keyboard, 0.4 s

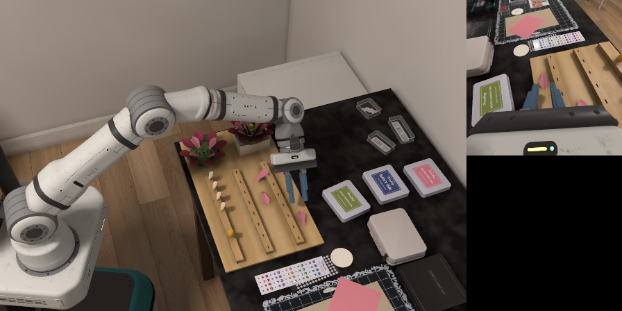R 149 1209 878, 13 68 -72, -99 1 -17, 23. Base. Camera 1258, -1 76 65, 100 2 0

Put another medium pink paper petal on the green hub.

> d4 f7 s7 k1
